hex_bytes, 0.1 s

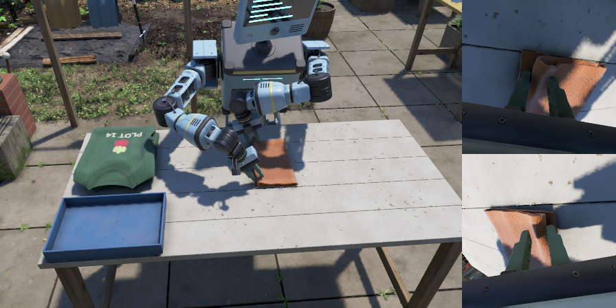R 100 963 1068, 56 83 5, -82 56 -7, 24. L 98 962 1286, 33 94 3, 94 -33 7, 26. Base. Camera 1798, 0 63 78, 100 0 0

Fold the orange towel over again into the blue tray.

7FD81B7DF7DF7FA806C7F8067DA7E78267F67FDC30800800800
